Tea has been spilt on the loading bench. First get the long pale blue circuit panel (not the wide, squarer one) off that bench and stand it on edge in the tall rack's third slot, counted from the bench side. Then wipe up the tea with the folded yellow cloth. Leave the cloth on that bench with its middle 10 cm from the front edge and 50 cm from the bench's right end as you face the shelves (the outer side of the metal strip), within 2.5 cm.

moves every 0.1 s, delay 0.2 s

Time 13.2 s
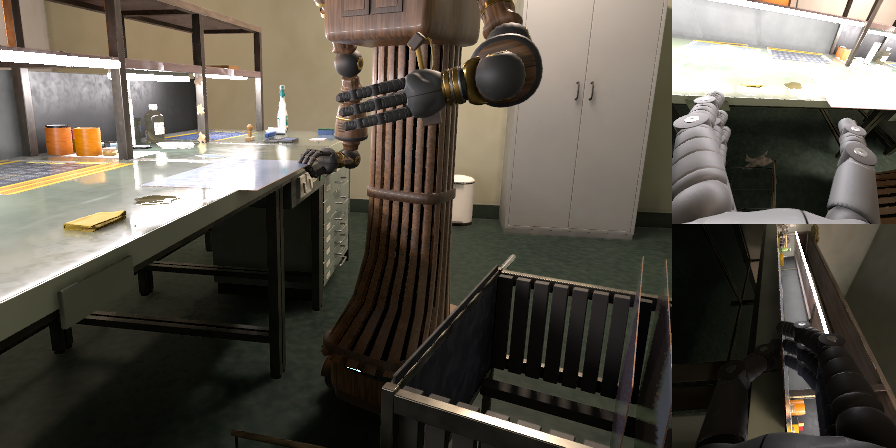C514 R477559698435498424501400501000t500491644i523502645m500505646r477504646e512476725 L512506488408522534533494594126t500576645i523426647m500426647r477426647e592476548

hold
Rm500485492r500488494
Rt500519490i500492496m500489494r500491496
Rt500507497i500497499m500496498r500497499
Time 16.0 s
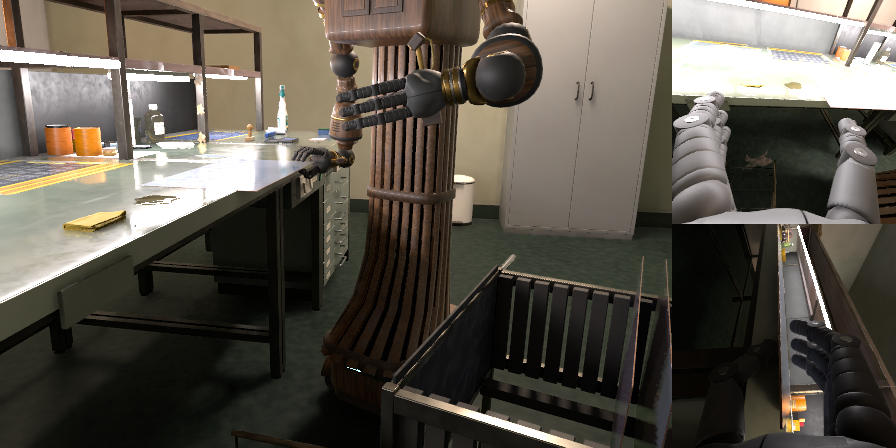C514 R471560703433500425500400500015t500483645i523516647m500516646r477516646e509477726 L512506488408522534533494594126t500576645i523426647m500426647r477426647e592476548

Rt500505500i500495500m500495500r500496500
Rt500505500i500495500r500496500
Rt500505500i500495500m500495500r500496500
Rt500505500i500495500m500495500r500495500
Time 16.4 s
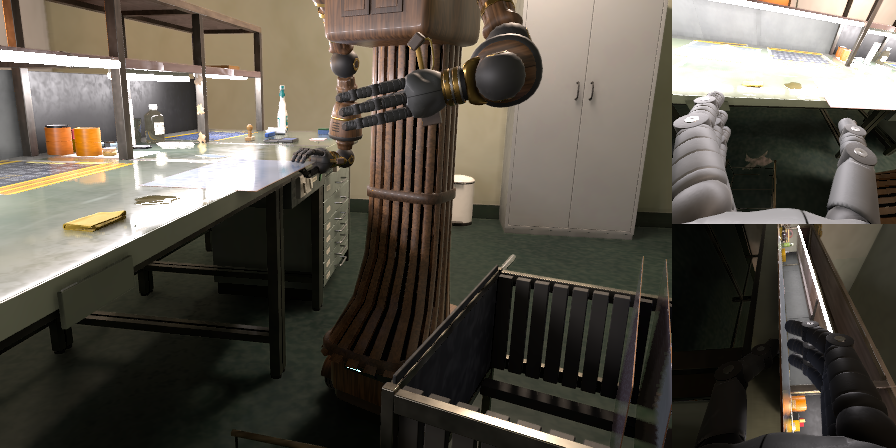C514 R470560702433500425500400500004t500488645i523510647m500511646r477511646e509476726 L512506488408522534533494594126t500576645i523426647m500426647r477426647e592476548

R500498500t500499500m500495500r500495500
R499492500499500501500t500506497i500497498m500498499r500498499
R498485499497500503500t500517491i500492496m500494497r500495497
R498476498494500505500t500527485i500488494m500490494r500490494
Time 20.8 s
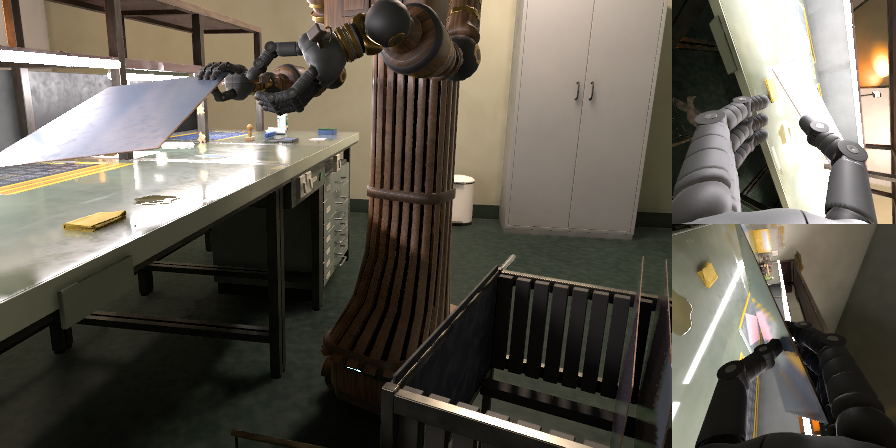C514 R420492588448495415500400506000t500491644i523503646m500504645r477505645e496488710 L467497481410544493457418537035t500527645i523474646m500474646r477474646e566482557

R486480450498494502500 L482491498510487503500
R484480444497492502500 L482489498509487504500
R483476439497491502500 L483493499510487504500
R486474445497493501500m500490496r500488494 L482491497510488505500
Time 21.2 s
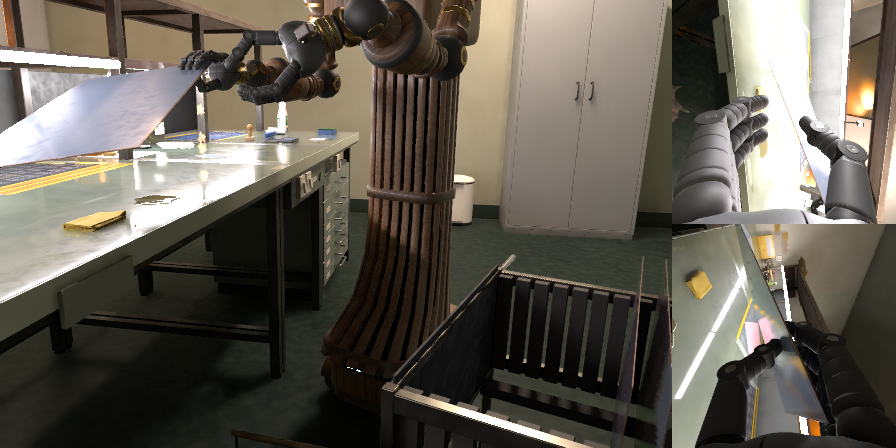C514 R415488572451498413498400503000t500490644i523503646m500504645r477505645e493493697 L460494480411543484455412517035t500527645i523474646m500474646r477474646e561481559

R490479450497494501500 L482491497509488506500
R493480451497494501500 L483490499509488506500
R494480452496493501500 L484489500509488507500
R495482453496494501500 L484489499509489508500
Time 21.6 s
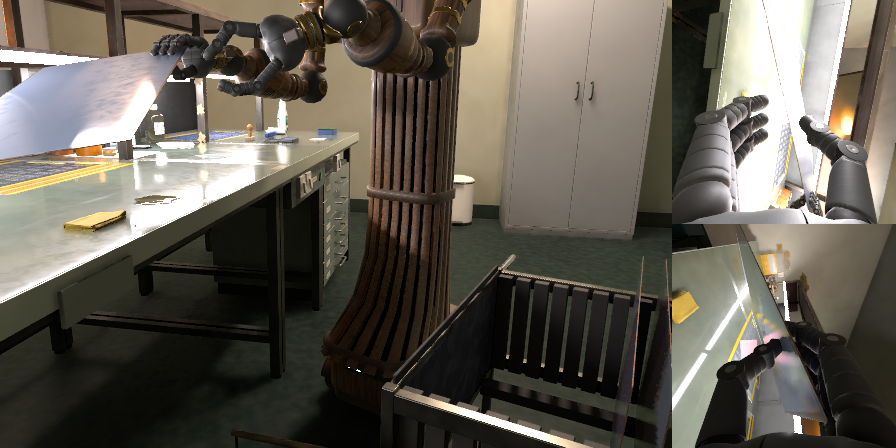C514 R409480547460500408497400502000t500490644i523503646m500504645r477505645e483497672 L452490478412539473461408496035t500527645i523474646m500474646r477474646e554481563

R495484455497495500500 L483490499509489508500
R495487461497496500500 L483489498509489508500
R496489468496496501500 L484489499508490509500
R498490478 L488490500506492508500
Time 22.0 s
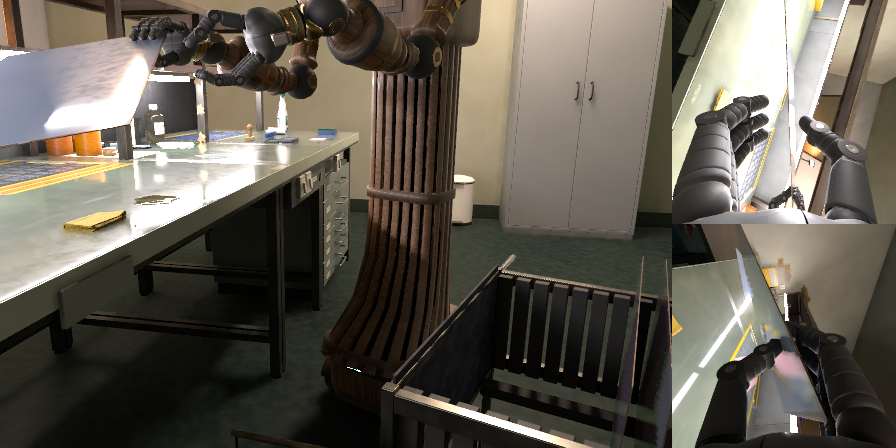C514 R406475527467501406495400501000t500490644i523503646m500504645r477504645e475493652 L444486478413533463474406477035t500527645i523474646m500474646r477474646e548480566

R500491487496499501500 L492493501505494506500
R502493495 L497495501
L500497501
R502496501496499501500
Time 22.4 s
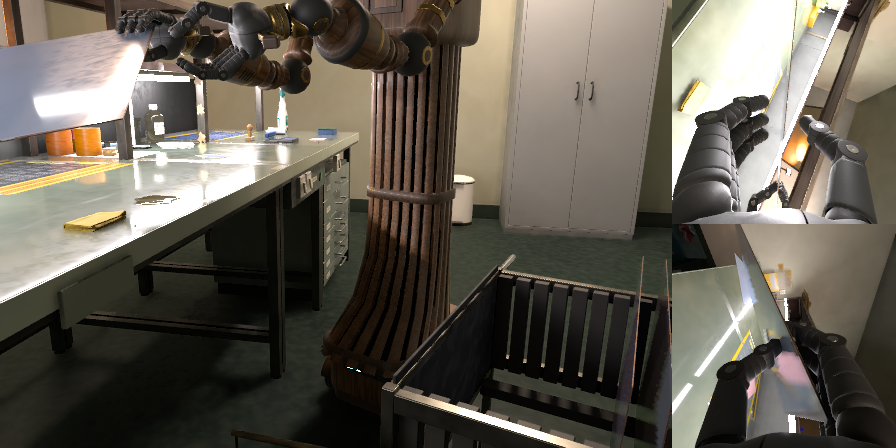C514 R404473517470501405495400500000t500490644i523503646m500504645r477504645e471490642 L439483477414528457487407466035t500527645i523474646m500474646r477474646e543479568

hold
hold
R502495501495500501500
hold
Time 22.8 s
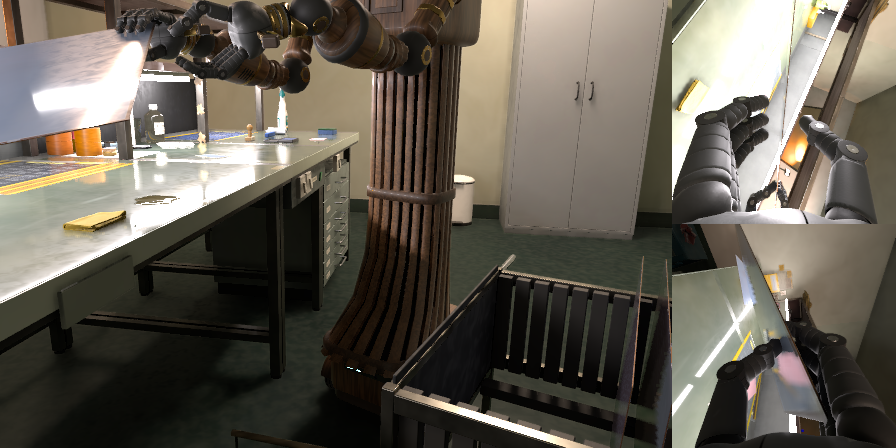C514 R404473517470502405494400500000t500490644i523503646m500504645r477504645e470489642 L439482477414528457486407466035t500527645i523474646m500474646r477474646e543479568

hold
L502498502
hold
hold
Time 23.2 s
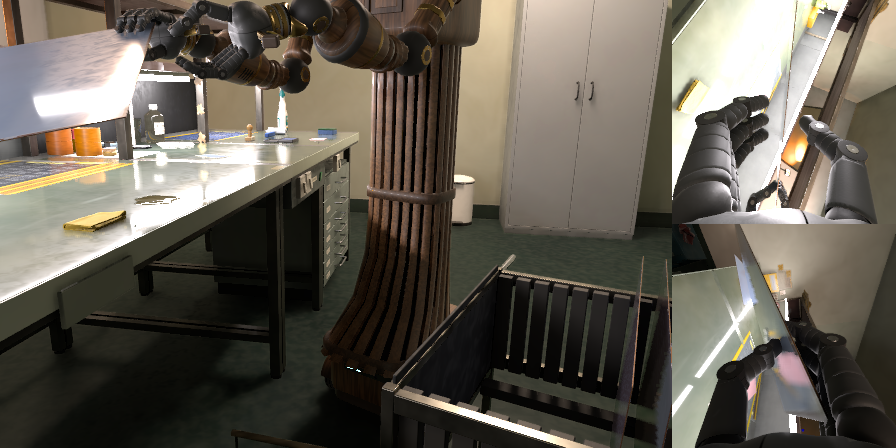C514 R404473517470501405494400501000t500490644i523503646m500504645r477504645e471489642 L439482477414528457486407466035t500527645i523474646m500474646r477474646e543479568

hold
L495501498t500494499i500504500m500504500r500504500
L487503493
L479505489499501500500i500504500m500504500r500504500
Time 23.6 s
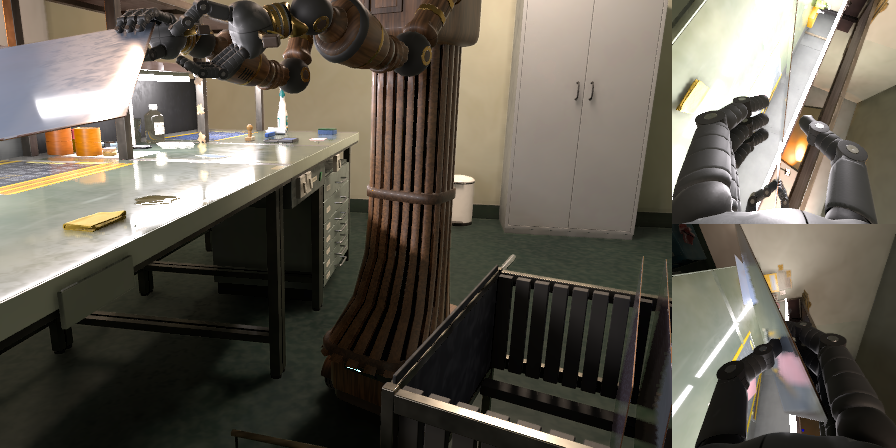C514 R404473517470501405494400501000t500490644i523503646m500504645r477504645e471489642 L439482477414528457486407466035t500527645i523475646m500475646r477475646e543479569

L474506486t500495500i500504500m500504500r500504500
L471507485499501500500i500504500m500504500r500504500
L472507486499501500500t500497500i500504500m500504500r500504500
Rt500527485i500490495m500489495r500487493 L478505489i500501500m500501500r500501500
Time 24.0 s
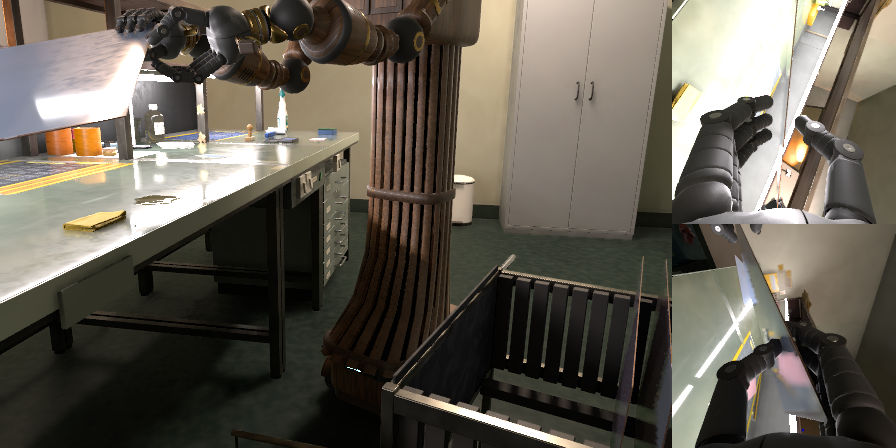C514 R404473517470501405494400501000t500490644i523503646m500504645r477504645e471489642 L429485471414528457486406468024t500521645i523480646m500480646r477480646e537472562

L485503493499500500500t500492497i500504499m500504499r500504499
L493501497t500499500i500501500m500501500r500501500
Lt500494498i500503499m500503499r500503499
Lt500501501i500499501m500499501r500499501
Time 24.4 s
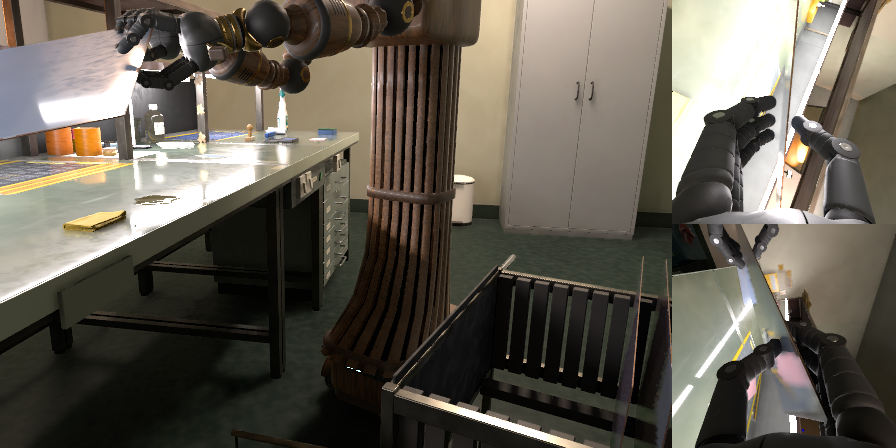C514 R404473517470501405494400501000t500490645i523503646m500504645r477504645e471489642 L420488467413527458486406469016t500516644i523483646m500483646r477483646e530458553

Lt500496499i500502500m500502500r500502500
L500499501t500500501i500500501m500500501r500500501
L500498500t500500501i500502500m500502500r500502500
Lt500498501i500504500m500504500r500504500
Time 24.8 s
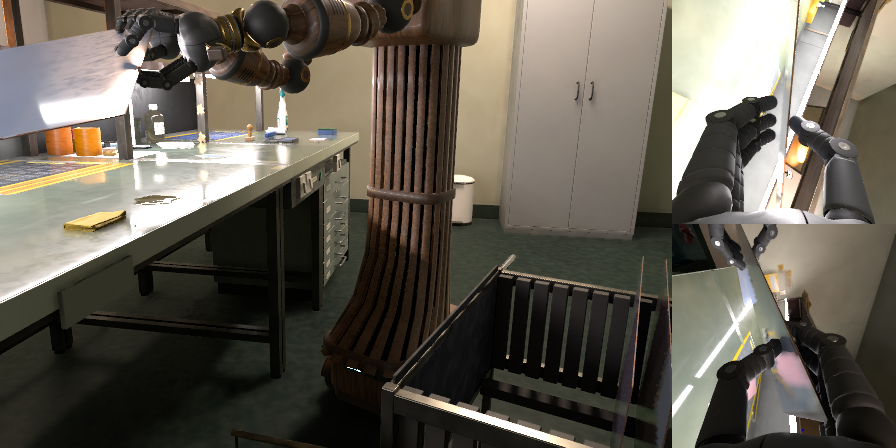C514 R404473517470501405494400501000t500490645i523503646m500504645r477504645e471489642 L420488467414527458486406469013t500515643i523484646m500484646r477484646e529457553

Li500505500m500505500r500505500
Lt500497500
Lt500496500i500504500m500504500r500504500
Li500505500m500505500r500505500
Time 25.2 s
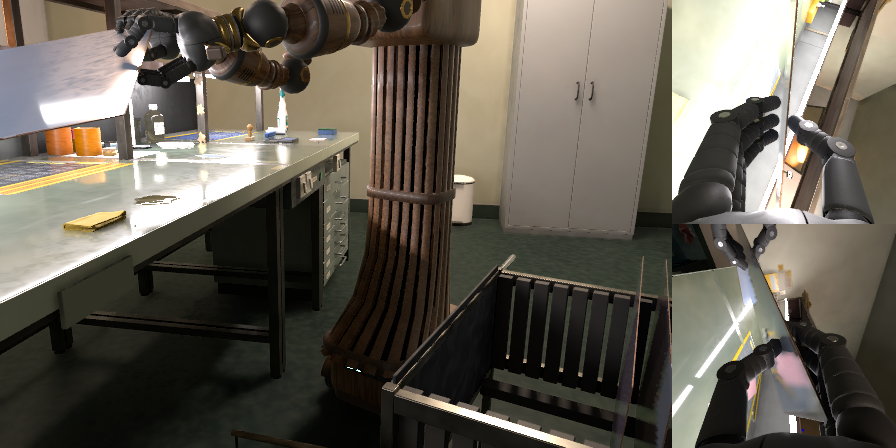C514 R404473517470501405494400501000t500490645i523503646m500504645r477504645e471489642 L420488466414527458486406469008t500513644i523488646m500488646r477488646e529456552

Lt500496501
L501498501t500496500i500505500m500505500r500505500
R504495500496500498500 L503497500501501497500t500498500i500504500m500504500r500504500
R505495499496500494500 L506495499501501493500t500491495i500505498m500505498r500505498
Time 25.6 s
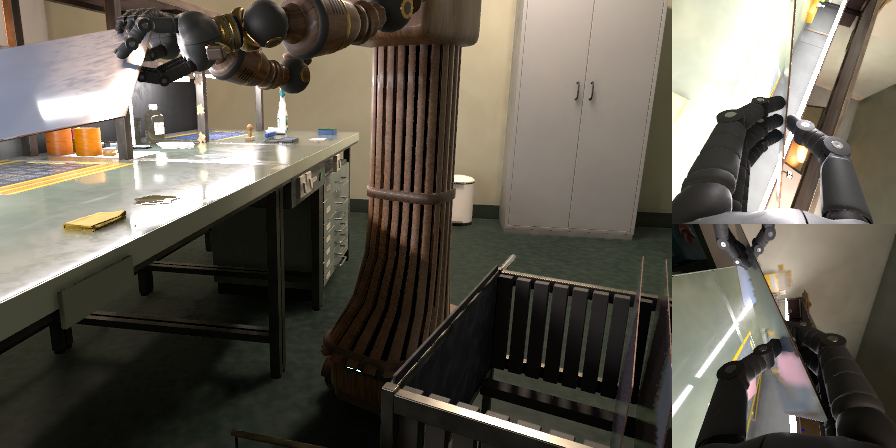C514 R404473517470501405494400501000t500490645i523503646m500504645r477504645e471489642 L420488466414527458486406469000t500510645i523492647m500492647r477492647e529457552

R507494498497499490500 L510493498501500489500t500481489i500509495m500509495r500509495
R508494498498499488500 L514493499502500485500t500474484i500513493m500513493r500513493
R509495498499499486500 L515491499503500484500
R509495499499499486500 L515491499503500484500i500513494m500513494r500513494
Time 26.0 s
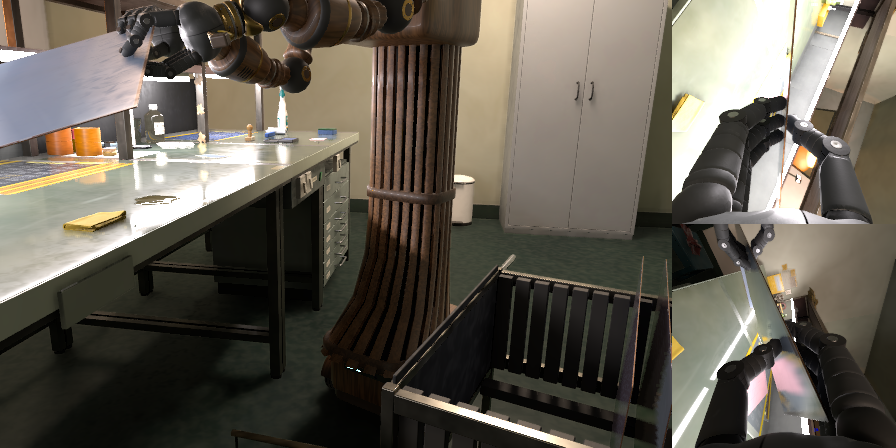C514 R406473516471506405482402499000t500490645i523503646m500504645r477504645e471489640 L423486466417538459474409467000t500508644i523494646m500494646r477494646e529457553

R509496500499499486500 L515491500502500484500
R510496501499499486500 L516491501502500484500
R511497502500499485500 L516490502503500484500
R512497503500499485500 L517490503503500484500
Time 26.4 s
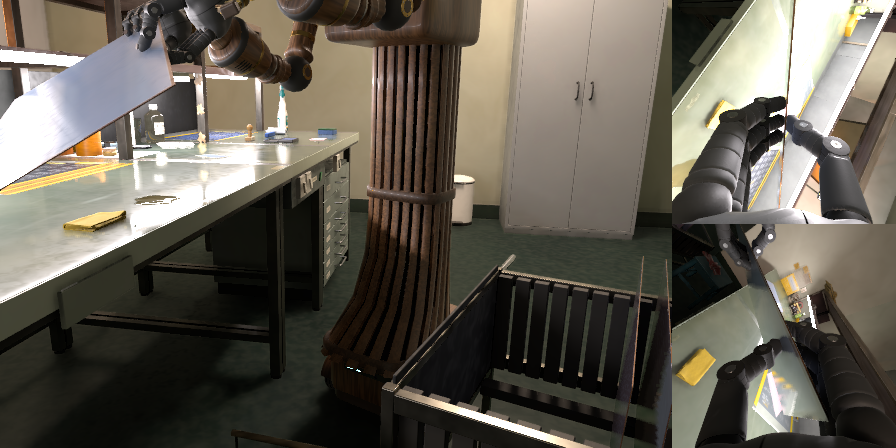C514 R409472515474517405460409494000t500490645i523503646m500504645r477504645e472488638 L430484465429559461453420464000t500508644i523494646m500494646r477495646e529456552

R513498505500499486500 L517491504502500484500
R513498506501498486500 L517490504502500484500
R513499507501498485500 L517490505502500484500
R513500507501498485500i500488493 L517490506502500484500
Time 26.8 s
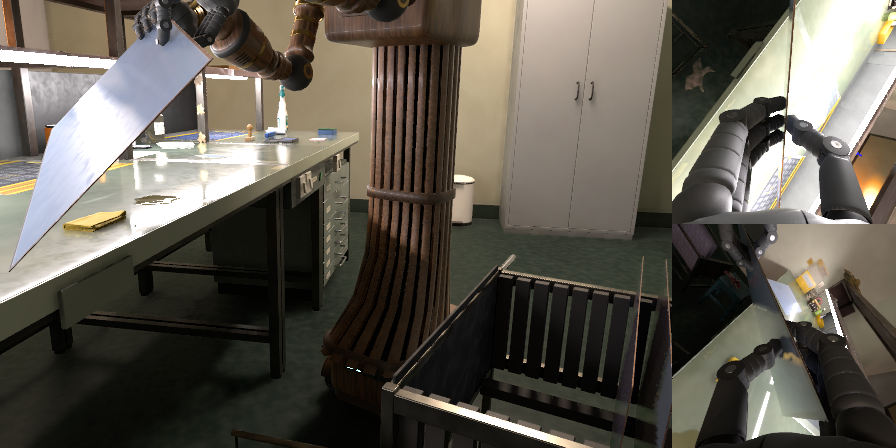C514 R415472516481527406440421489000t500490644i523504646m500504646r477504645e473487636 L437481466446576463435435461000t500508644i523494646m500494646r477494646e527451550

R514500508501498485500 L517490507502500484500
R515500510502498485500 L517489508503500484500
R516501511502497484500 L518490509503500484500
R517502512502497484500i500485493m500488494r500488494 L518489510502500484500
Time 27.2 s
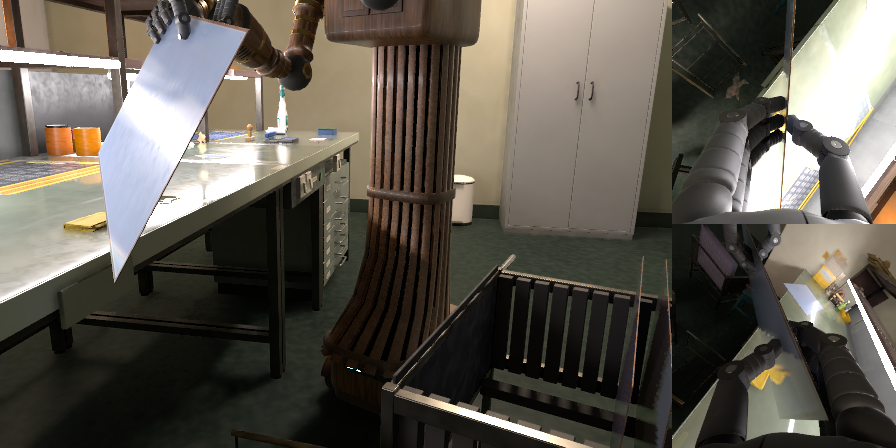C514 R421472519491535407424438483000t500491644i523505647m500505646r477504645e472487636 L445478469466588467422454458000t500508644i523494646m500494646r477494646e523446549

R517503513503497484500 L518489510502500484500
R518503513503496484500 L518490511502500485500
R519503514503495484500t500525486i500484491r500489494 L518490512502500485500
R519504516503495484500 L517490513502500484500
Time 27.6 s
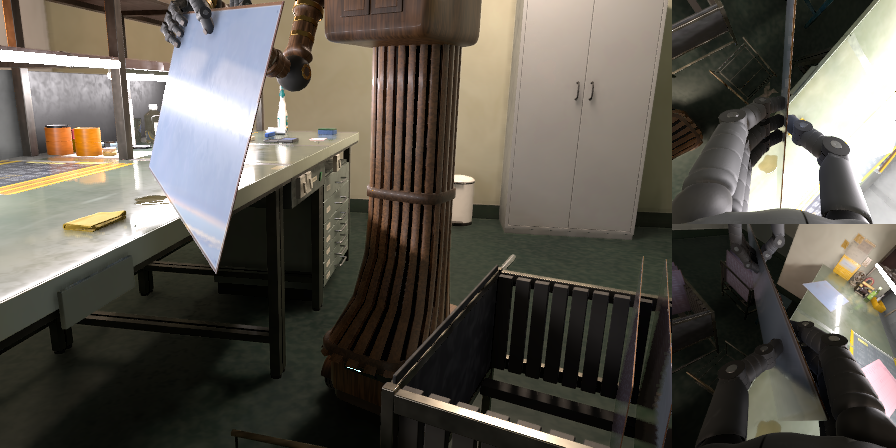C514 R428473523505540409412459477000t500492644i523506647m500505646r477504645e471488638 L453475474489595471413476456000t500508644i523494646m500494646r477494646e520440549

R519505517503495484500 L517489514502500484500
R519505517503495484500 L517490515502500484500
R516504515503496487500 L513492512501500487500
R512504512502497490500 L509495509501500491500
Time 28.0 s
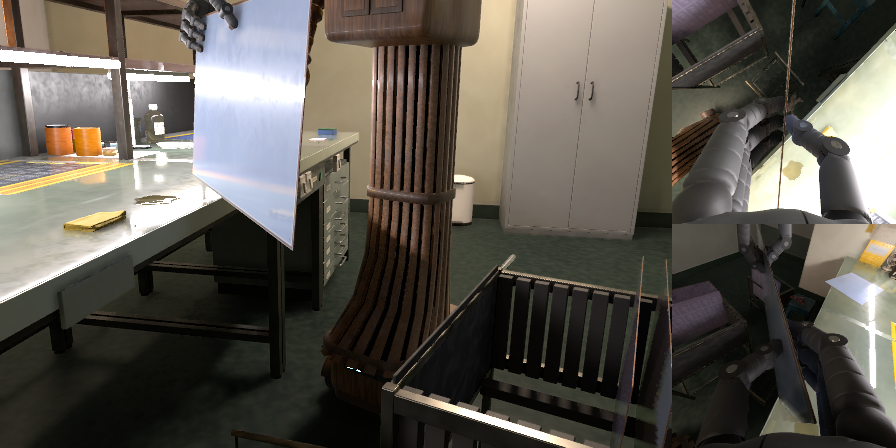C514 R437474529520541411406482470000t500492644i523506647m500505646r477504645e470489641 L462471479511596474411498455000t500508644i523494646m500494646r477495646e517436551

R507503507 L506496505
hold
hold
Li500514493
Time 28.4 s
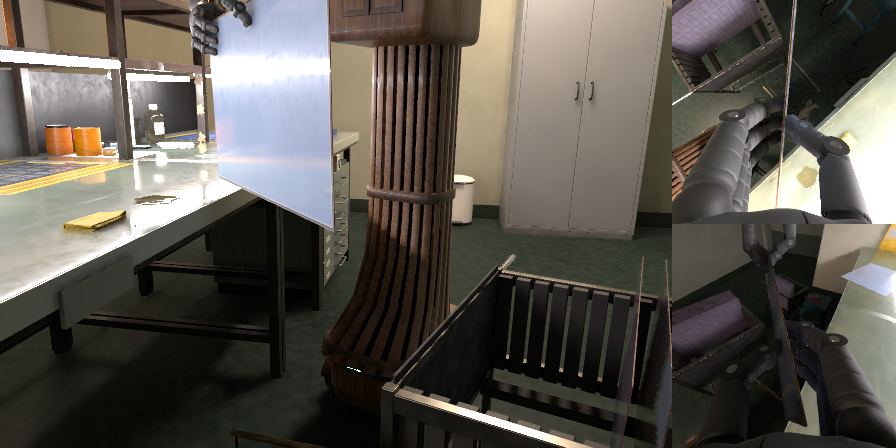C514 R441475532528541413406493467000t500492644i523506647m500505646r477504645e470490644 L466470483522594476411509454000t500508644i523494646m500494646r477495646e515435552

R500498501496500501500
hold
L499498500500501500500
R501500502
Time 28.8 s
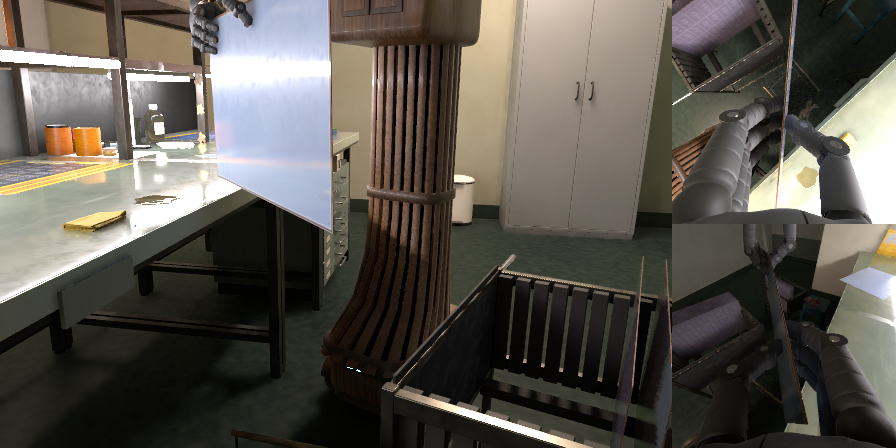C514 R441474532527538412406492467000t500492644i523506647m500505646r477504644e470490645 L466470482522594476411509454000t500508644i523494646m500494646r477495646e516435552

R501501501503500499500t500521488i500486493m500489494r500490495 Lt500477486r500512494
Rt500509496i500494497m500495498r500496498 Lt500479488i500512494m500511495r500510495
Rt500499500i500501500m500501500r500501500 Lt500481489
Rt500498500i500502500m500502500r500501500 Lt500482490i500511495m500510495r500509496
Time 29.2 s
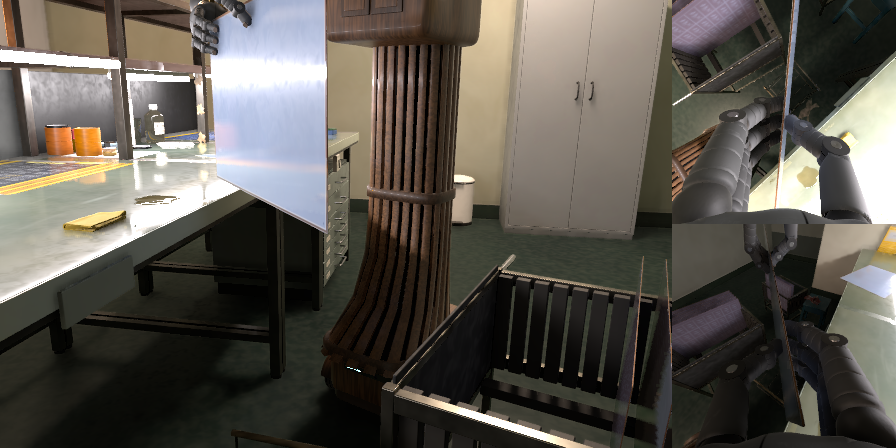C514 R441475532528541413406493467000t500492644i523506646m500505646r477505645e470490645 L465470482522594476411509455000t500508644i523494646m500494646r477495646e515434552

Rt500497500i500503500m500503500r500503500 Lt500483491i500510495m500509496
Rt500497500i500504500m500504500r500503500 Lr500508496
Rt500489500i500511500m500511500r500512501
Rt500482500i500517500m500517500r500519501 Lt500484492r500508497
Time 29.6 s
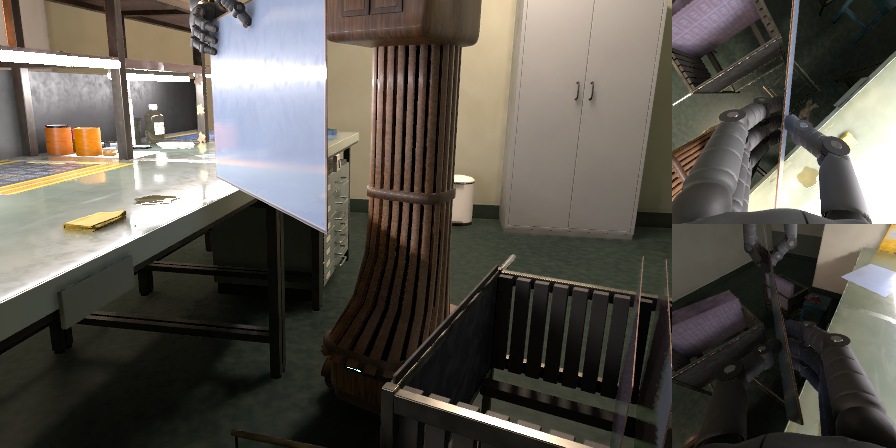C514 R441475532528540413406493467002t500488645i523508647m500508646r477507645e470490644 L465470482522594476411509455000t500508644i523494646m500494646r477494646e515434552

Rt500485500i500516500m500517500r500517501
Rt500490500i500511500 L500497502
hold
Li500509496m500508496r500509496
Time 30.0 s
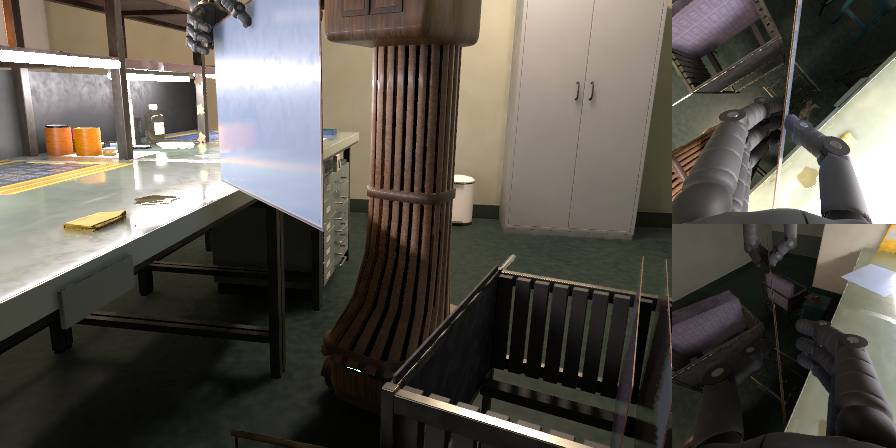C514 R441475532528540413406493467032t500474645i523524647m500524646r477524646e470490645 L465470482522594476411509455000t500508644i523494646m500494646r477494647e516434552

hold
hold
R500499502
R497500508503500499500 Lt500485492
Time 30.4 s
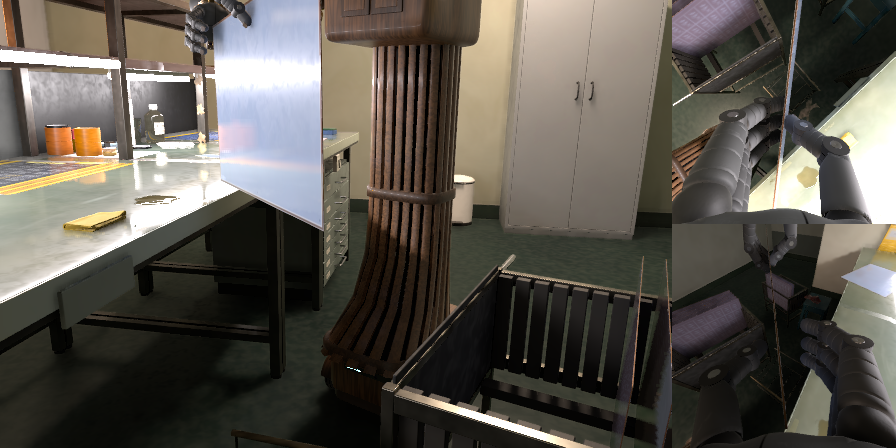C514 R441475532528540413406493467039t500471645i523527647m500528646r477527646e470490645 L465470482522594476411509455000t500508644i523494646m500494646r477494647e515435552

R493502517504500498500
R487503529 Li500509496
R482502538
R480500542500499500500 L502497502
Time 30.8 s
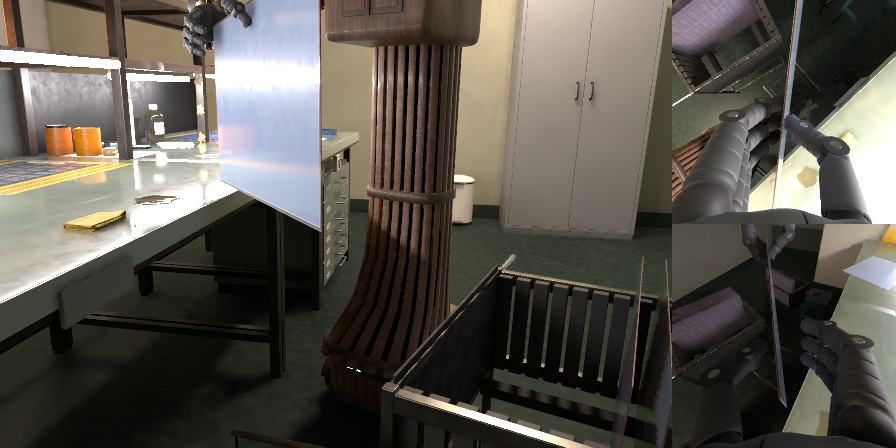C514 R439476537528543414406496467039t500471645i523527647m500528646r477527646e467490647 L465470482522594476411509455000t500508644i523494646m500494646r477494647e515435552

R480500542 L505498501499501500500
R484500534 L510501500499502500500
R489500525 L516504500500503499500
R494500514 L524507499500505499500
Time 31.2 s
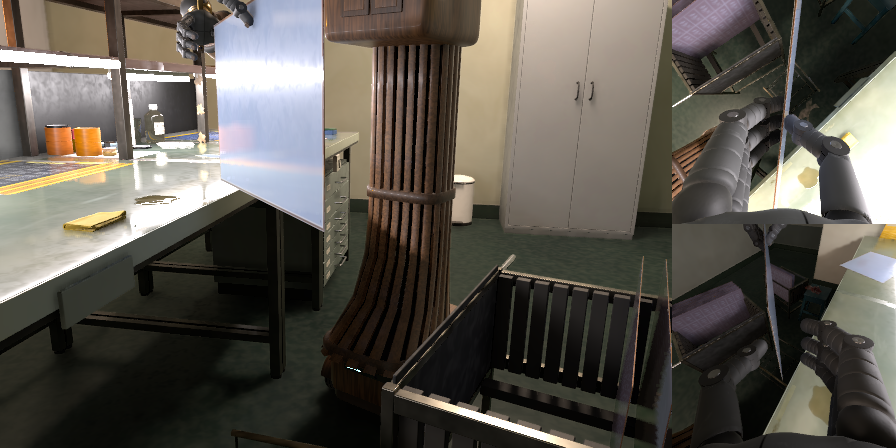C514 R430476554529543415406496466039t500471645i523527647m500528646r477527646e454490668 L467470482522594475411509456000t500508644i523494646m500494646r477494646e516436552

L531509498500507500500
L538512498500509500500
L543513498499510500500
L547515498499511500500
